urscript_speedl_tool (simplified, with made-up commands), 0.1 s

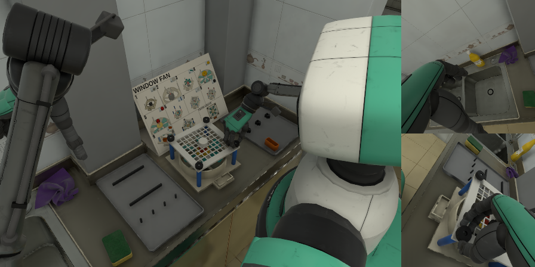R 135 811 812, 0 100 0, -82 0 -57, 21, tips 13 26 124, 24 62 125, 6 62 125, -10 40 63, -21 39 57. L -229 333 340, 0 100 0, 87 0 -49, 96, tips 15 12 123, 21 -106 124, 4 -106 125, -13 -107 122, -28 -104 102. Base. Camera 1719, 0 69 73, 100 -1 0

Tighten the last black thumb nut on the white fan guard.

right: speedl(in_tool([0.000, 0.000, 0.000, 0.02, -0.05, 1.84]), a=5)
right: rq_move(239)
right: set_thumb([0.000, 0.000, 0.000])
right: set_index([0.000, 0.000, 0.000])
right: set_middle([0.000, 0.000, 0.000])
right: set_ring([0.000, 0.000, 0.000])
right: set_little([0.000, 0.000, 0.000])
left: speedl(in_tool([0.000, 0.000, 0.000, 0.00, 0.00, 0.00]), a=5)
left: rq_move(0)
left: set_thumb([0.000, 0.000, 0.000])
left: set_index([0.000, 0.000, 0.000])
left: set_middle([0.000, 0.000, 0.000])
left: set_ring([0.000, 0.000, 0.000])
left: set_little([0.000, 0.000, 0.000])
set_base([0.000, 0.000, 0.00])
